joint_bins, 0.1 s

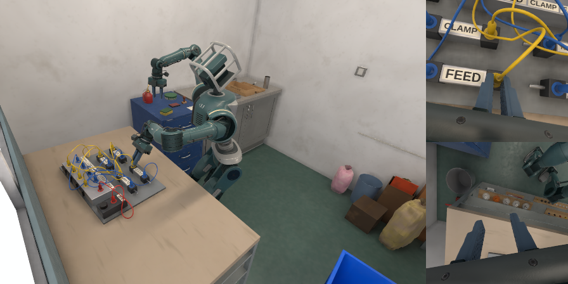R joints -9 140 25 115 -42 77 158, 359 -260 264, 3 0 -100, -85 53 -2, 40. L joints 101 38 -110 116 59 -87 114, 489 193 71, 48 30 -82, 53 -85 0, 12. Torso joints 368. Base. Camera 340 1208 817, -22 -82 -52, -97 21 8

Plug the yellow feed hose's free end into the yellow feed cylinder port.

128 128 128 128 128 128 128 93 125 128 127 127 125 130 129 0 128 128 128 128
